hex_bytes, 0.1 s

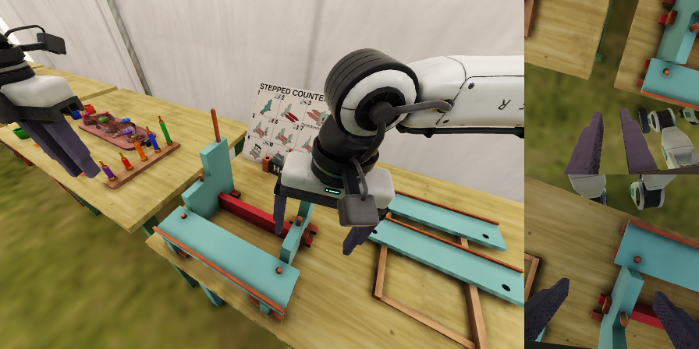R 93 323 176, 0 100 1, -95 0 31, 114. L -352 249 277, -1 100 0, 100 1 -9, 23. Base. Head 3 43. Camera 532, 0 69 73, 100 0 0

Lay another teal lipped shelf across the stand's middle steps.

7CF77380180280B8E71B8800800800800800800D10800800800800800
